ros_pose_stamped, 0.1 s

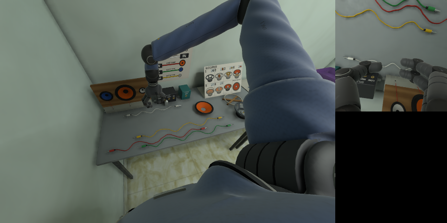R 707 -201 187, 7 1 -100, 2 100 1, 40, tips 0 -32 158, 15 30 160, -15 30 160. Base. Head -25 48. Camera 129 -40 765, 61 -28 -74, -42 -91 0
pose: {position: {x: 0.7074, y: -0.2010, z: 0.1874}, orientation: {x: 0.010, y: 0.999, z: 0.003, w: 0.034}}
gripper: {position: 0.0403}
thumb: {thumb_x: 0.0000, thumb_y: -0.0324, thumb_z: 0.1582}
index: {index_x: 0.0152, index_y: 0.0304, index_z: 0.1599}
middle: {middle_x: -0.0152, middle_y: 0.0304, middle_z: 0.1599}
base: {forward: 0.0000, left: 0.0000, turn_left: 0.000}
head: {pan: -0.431, tilt: 0.831}

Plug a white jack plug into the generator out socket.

pose: {position: {x: 0.7358, y: -0.2431, z: 0.1620}, orientation: {x: 0.011, y: 0.999, z: 0.002, w: 0.038}}
gripper: {position: 0.0407}
thumb: {thumb_x: 0.0000, thumb_y: -0.0325, thumb_z: 0.1582}
index: {index_x: 0.0152, index_y: 0.0309, index_z: 0.1599}
middle: {middle_x: -0.0152, middle_y: 0.0309, middle_z: 0.1599}
base: {forward: 0.0000, left: -0.0001, turn_left: 0.000}
head: {pan: -0.429, tilt: 0.831}
